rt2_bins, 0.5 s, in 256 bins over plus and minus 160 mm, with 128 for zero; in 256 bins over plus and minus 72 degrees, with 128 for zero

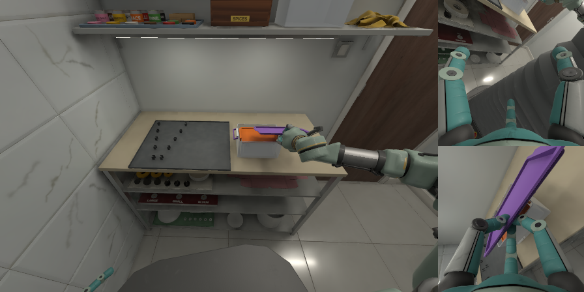R 611 -392 206, 87 -19 -46, -45 8 -89, 0, tips 0 -9 146, 5 4 146, -5 4 146. L 185 218 112, 52 -79 -33, -9 -43 90, 142, tips 0 82 147, 71 -41 147, -71 -41 147. Base. Camera 109 -14 642, 73 -12 -67, -17 -99 0

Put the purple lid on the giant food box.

0 146 163 129 128 127 129 229 128 128 128 128 128 128 128 128 128 127 128 128 128 128 128 0 128 128 128 128 128 128 128 128 128 128 128 128
